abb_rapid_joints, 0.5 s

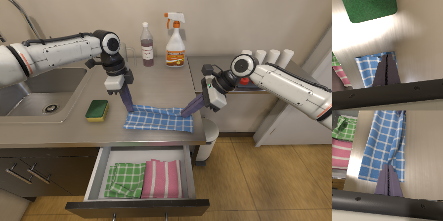R joints 68 35 -69 80 95 -69 129, 555 -72 938, 7 57 -82, 100 -4 6, 2. L joints 91 22 -100 61 101 -80 -56, 589 145 936, -1 -10 -99, 100 -5 0, 2. Torso joints 400. Base. Head 0 46. Camera 151 0 1370, 70 0 -72, 0 -100 0
T_ROB_R: MoveAbsJ [67.9,34.7,-68.6,80.2,94.8,-69.0,129.3], vmax, fine, tool0;
T_ROB_R: g_MoveTo 2.2;
T_ROB_L: MoveAbsJ [91.5,22.1,-99.6,60.7,100.6,-79.7,-55.6], vmax, fine, tool0;
T_ROB_L: g_MoveTo 1.9;
Set_torso [399.9];
Set_base [0.0,0.0,0.0];
Set_head [0.0,45.9];

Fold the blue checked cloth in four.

T_ROB_R: MoveAbsJ [68.2,34.1,-68.4,78.9,95.2,-69.5,128.7], vmax, fine, tool0;
T_ROB_R: g_MoveTo 17.2;
T_ROB_L: MoveAbsJ [91.4,21.8,-99.5,59.7,100.6,-79.8,-56.3], vmax, fine, tool0;
T_ROB_L: g_MoveTo 12.0;
Set_base [0.2,0.0,0.0];
Set_head [0.0,45.8];
